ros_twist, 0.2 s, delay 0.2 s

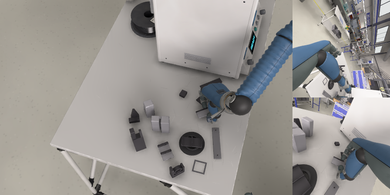R 755 -241 1019, 9 3 -100, 57 -82 2, 14, tips 29 46 176, 32 100 178, 11 72 101, -19 69 90. L 615 261 1322, 59 -81 3, -75 -53 40, 154, tips 26 17 196, 37 -167 198, 7 -168 200, -22 -169 194. Camera 669 531 2386, 24 -48 -85, -94 -32 -9

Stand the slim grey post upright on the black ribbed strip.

right_twist: {linear: {x: 0.024, y: 0.012, z: -0.002}, angular: {x: 0.02, y: 0.03, z: 0.14}}
right_gripper: {position: 0.000}
right_thumb: {thumb_x: 0.000, thumb_y: 0.000, thumb_z: 0.000}
right_index: {index_x: 0.000, index_y: 0.000, index_z: 0.000}
right_middle: {middle_x: 0.000, middle_y: 0.000, middle_z: 0.000}
right_ring: {ring_x: 0.000, ring_y: 0.000, ring_z: 0.000}
left_twist: {linear: {x: 0.000, y: 0.000, z: 0.000}, angular: {x: 0.00, y: 0.00, z: 0.00}}
left_gripper: {position: 0.154}
left_thumb: {thumb_x: 0.000, thumb_y: 0.000, thumb_z: 0.000}
left_index: {index_x: 0.000, index_y: 0.000, index_z: 0.000}
left_middle: {middle_x: 0.000, middle_y: 0.000, middle_z: 0.000}
left_ring: {ring_x: 0.000, ring_y: 0.000, ring_z: 0.000}
